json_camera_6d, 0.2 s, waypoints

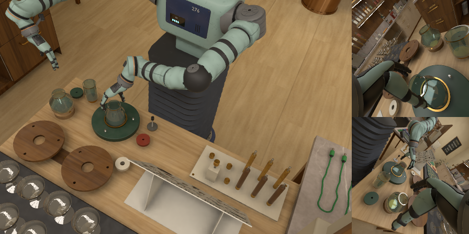R -513 -229 1239, -8 62 78, 73 58 -38, 81, tips 13 -10 103, 18 89 104, 3 90 105. L -256 -56 1259, -8 61 79, 85 -38 38, 74, tips 13 4 105, 18 -82 106, 3 -82 106. Base. Camera 1115, 8 -61 -79
{"right": {"position": [-0.513, -0.229, 1.239], "rotation": [0.684, -0.539, 0.492, 0.725, 0.575, -0.378], "gripper": 0.081, "thumb": [0.013, -0.010, 0.103], "index": [0.018, 0.089, 0.104], "middle": [0.003, 0.090, 0.105]}, "left": {"position": [-0.256, -0.056, 1.259], "rotation": [-0.527, -0.697, 0.485, 0.846, -0.376, 0.379], "gripper": 0.074, "thumb": [0.013, 0.004, 0.105], "index": [0.018, -0.082, 0.106], "middle": [0.003, -0.082, 0.106]}, "base": [0.000, 0.000, 0.000]}

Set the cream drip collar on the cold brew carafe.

{"right": {"position": [-0.513, -0.229, 1.239], "rotation": [0.684, -0.539, 0.492, 0.725, 0.575, -0.378], "gripper": 0.081, "thumb": [0.013, -0.010, 0.103], "index": [0.018, 0.089, 0.104], "middle": [0.003, 0.090, 0.105]}, "left": {"position": [-0.244, -0.039, 1.213], "rotation": [-0.685, -0.609, 0.400, 0.724, -0.508, 0.468], "gripper": 0.074, "thumb": [0.013, 0.004, 0.105], "index": [0.018, -0.082, 0.106], "middle": [0.003, -0.083, 0.106]}, "base": [0.000, 0.001, 0.001]}
